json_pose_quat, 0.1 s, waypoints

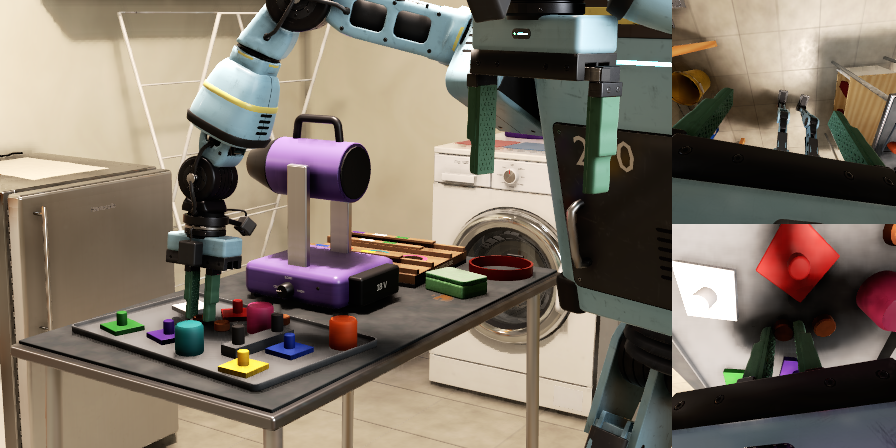R 373 -590 24, 11 4 -99, -38 93 0, 23. L 526 215 360, 0 0 -100, 0 -100 0, 110. Base. Camera 1165 781 483, -60 -78 -20, -79 61 0
{"right": {"position": [0.373, -0.590, 0.024], "rotation": [0.059, -0.193, 0.979, 0.009], "gripper": 0.023}, "left": {"position": [0.526, 0.215, 0.360], "rotation": [0.000, 1.000, 0.001, 0.002], "gripper": 0.110}, "base": [0.000, 0.000, 0.000]}

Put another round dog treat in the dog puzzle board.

{"right": {"rotation": [0.063, -0.193, 0.979, 0.012], "gripper": 0.017}, "left": {"position": [0.525, 0.214, 0.360], "rotation": [0.001, 1.000, 0.001, 0.001]}}
